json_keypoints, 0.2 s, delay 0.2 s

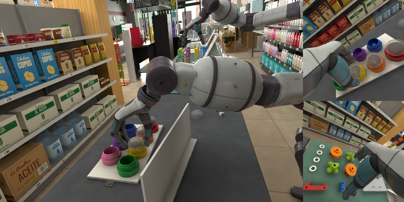R 763 58 272, 0 0 -100, 100 0 0, 119, tips 21 -14 152, 30 130 154, 6 130 155. L 581 924 59, 0 0 -100, -94 -34 0, 51, tips 21 -21 153, 30 -93 155, 5 -92 155. Base. Camera 179 1320 402, 58 -73 -35, -80 -58 -12
{"right": {"points": [763.3, 58.4, 391.7, 693.8, 58.5, 271.7, 832.8, 58.4, 271.7], "thumb": [21.3, -13.6, 151.9], "index": [29.9, 129.6, 153.6], "middle": [5.7, 130.3, 154.5]}, "left": {"points": [581.0, 924.5, 179.4, 547.8, 912.0, 59.4, 614.5, 936.2, 59.4], "thumb": [21.1, -21.0, 153.3], "index": [29.8, -93.2, 154.8], "middle": [5.3, -91.5, 154.6]}, "base": [0.0, 0.0, 0.000]}

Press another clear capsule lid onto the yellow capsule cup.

{"right": {"points": [763.4, 58.2, 391.7, 693.9, 58.3, 271.7, 832.9, 58.2, 271.7], "thumb": [21.2, -13.5, 151.9]}, "left": {"points": [581.0, 923.9, 192.7, 541.4, 909.0, 72.7, 621.0, 937.9, 72.7], "thumb": [20.6, -13.6, 153.3], "index": [29.8, -102.8, 154.8], "middle": [5.2, -101.0, 154.6]}}
